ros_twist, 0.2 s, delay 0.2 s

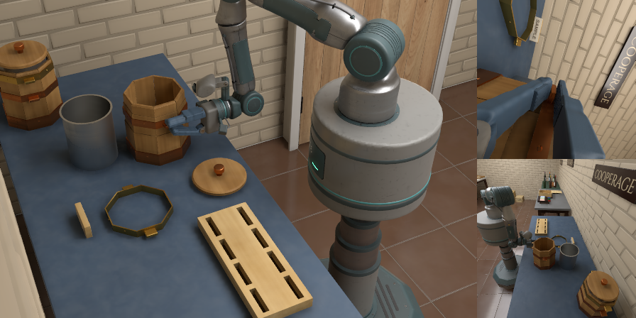R 546 -138 148, 94 34 1, -2 1 100, 10. Base. Camera 594 1375 1247, -12 -77 -63, -99 16 -1

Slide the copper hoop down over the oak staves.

twist: {linear: {x: 0.001, y: 0.001, z: -0.037}, angular: {x: -0.02, y: 0.01, z: 0.00}}
gripper: {position: 0.000}
cmd_vel: {linear: {x: 0.000, y: 0.000}, angular: {z: 0.00}}
